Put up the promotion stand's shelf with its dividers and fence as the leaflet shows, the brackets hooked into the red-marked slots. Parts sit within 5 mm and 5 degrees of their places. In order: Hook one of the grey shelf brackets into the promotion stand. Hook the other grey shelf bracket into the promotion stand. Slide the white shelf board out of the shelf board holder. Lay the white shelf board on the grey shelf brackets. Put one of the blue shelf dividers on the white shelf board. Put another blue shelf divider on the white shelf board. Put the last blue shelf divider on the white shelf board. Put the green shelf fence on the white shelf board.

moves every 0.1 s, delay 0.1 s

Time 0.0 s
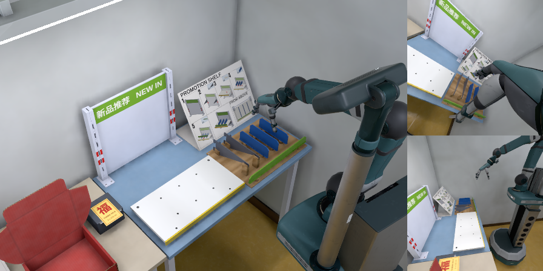C542 R559750557499600500446500584096t515488623i521606624m504606625e625671464

hold
Rt507504501i500503499m500501500
Rt537527501i501509496m500509499
Rt558557487i503525486m500522495
Rt552583467i505531479m500539482
Rt513590452i505531475m500536479
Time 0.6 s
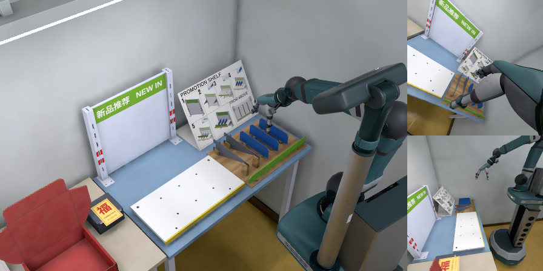C542 R559750557499600500446500584090t549509624i522614621m504616624e625671464

Rt487565462
Ri501505495m500508493
Rt491511493i500495504m501500500
Rt496504498i498478515m501488509
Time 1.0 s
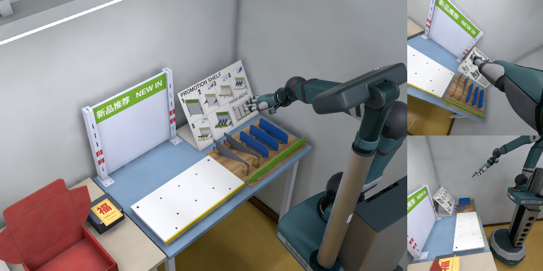C542 R559750557499600500446500584032t562599577i527643598m504651604e625671464

Rt501498502i497456513m501464515
Rt501497503i497448503m500445509
Rt504495503i498460494m500451500
Rm500468492
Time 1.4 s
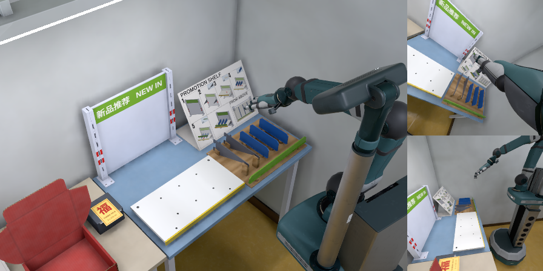C542 R559750557499600500446500584000t561599578i523593611m505606619e625671464

Ri500493496m500486494
Rt501499501
Ri500496498m500494498
R501503501500498498500i499487492m500485492
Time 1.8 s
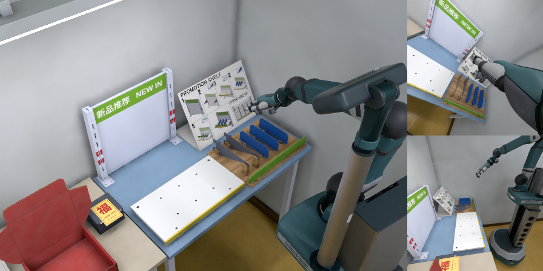C542 R559750557499600500446500584000t564596579i523581605m505585611e625671464

R503509503500495496500
R506518506501491492500i500488492m500487491
R509527509501487488500i500498498m500497498
R512535511500482484500i500497498m500497498
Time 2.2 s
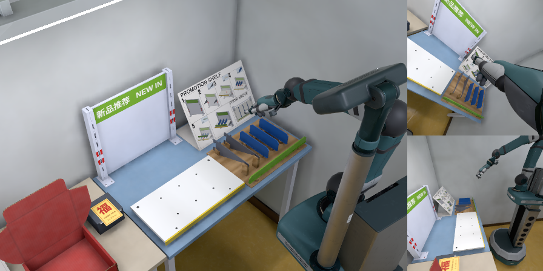C542 R561755558508600501439504579000t564596580i522566596m505568602e621670469

R514543514500477481500t498501499i500497497m500496497
R517547514499473480500i500496496m500495496
R520549513498472480500t497501499i500495496m500494495
R521549511497471481500t495502499i500495495m500495495
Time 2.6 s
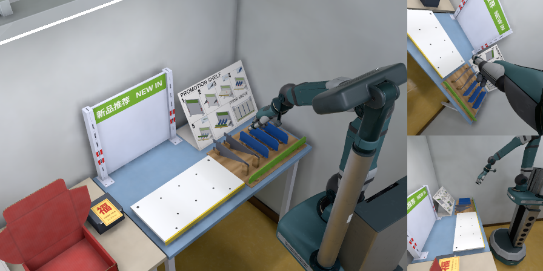C542 R568773564533594507420524554000t562597579i522563593m505564599e612669484

R522549509497470482500t502499501i500498499m500499498
R522549507496469484500
R522549505495469485500
R522548502494469487500
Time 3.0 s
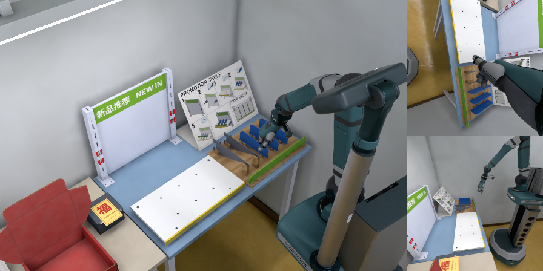C542 R576790568548585519413545521000t563597580i522560591m505562596e606672497

R522548500493469488500
R522548497492468490500
R521547495492468491500
R519542493492471493500
